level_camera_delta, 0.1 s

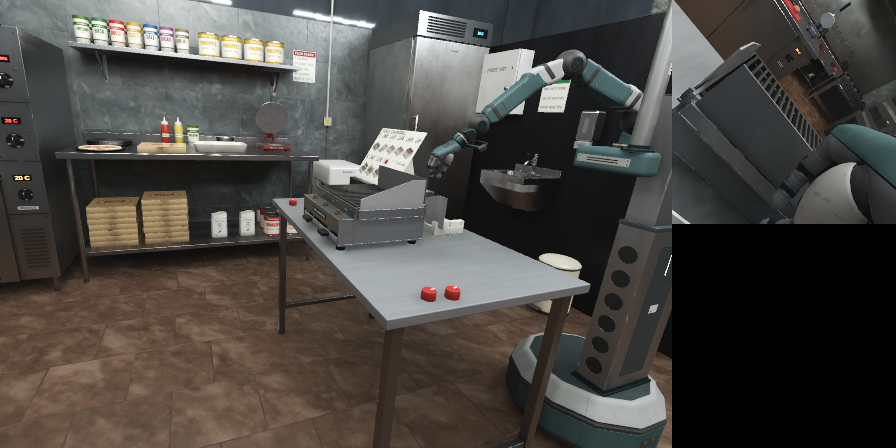R 392 194 1380, -14 97 20, -97 -9 -24, 5, tips 15 32 124, 15 61 126, 7 43 74. Base. Camera 1205, 2 29 96, 100 -6 0

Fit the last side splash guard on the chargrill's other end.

R500500499500500500501t500500500i500500499m500500500 B521500519
